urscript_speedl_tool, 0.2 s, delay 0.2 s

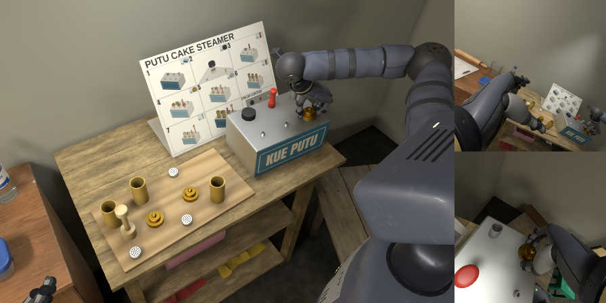R 252 723 799, 0 100 1, 92 0 39, 38, tips 15 19 124, 25 73 125, 6 73 125, -10 43 56, -22 42 51. L -161 459 148, 37 32 87, 89 16 -43, 96, tips 15 12 123, 21 -106 124, 4 -106 125, -13 -107 122, -28 -104 102. Camera 859, 1 75 66, 100 -2 0

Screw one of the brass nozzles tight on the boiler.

speedl(in_tool([0.002, 0.000, 0.001, 0.01, 0.01, -0.09]), a=5) # right
rq_move(134) # right
set_thumb([0.000, -0.012, 0.000]) # right
set_index([0.001, 0.013, 0.000]) # right
set_middle([0.000, 0.014, 0.001]) # right
set_ring([0.000, 0.000, 0.000]) # right
set_little([0.000, 0.000, 0.000]) # right
speedl(in_tool([0.000, 0.000, 0.000, 0.00, 0.00, 0.00]), a=5) # left
rq_move(0) # left
set_thumb([0.000, 0.000, 0.000]) # left
set_index([0.000, 0.000, 0.000]) # left
set_middle([0.000, 0.000, 0.000]) # left
set_ring([0.000, 0.000, 0.000]) # left
set_little([0.000, 0.000, 0.000]) # left
